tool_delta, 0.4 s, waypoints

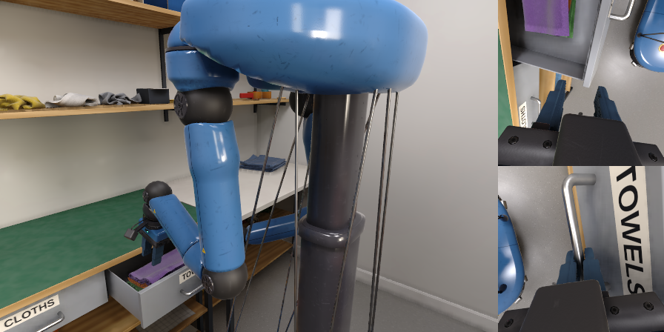R -148 698 962, -54 84 4, -69 -47 55, 12. L -298 505 825, -20 97 16, 75 26 -61, 42. Base. Camera 1383, 0 25 97, 100 -1 0

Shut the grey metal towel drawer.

R477640570474500493488 L500499501500500500500 B500500500
